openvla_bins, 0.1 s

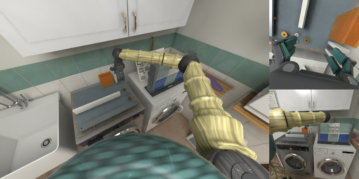R -145 -123 847, -9 63 77, -49 -70 51, 105. Base. Head -8 48. Camera 1592, 0 -67 -75

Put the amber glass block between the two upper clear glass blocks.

111 122 134 125 132 127 239 128 128 128 128 128
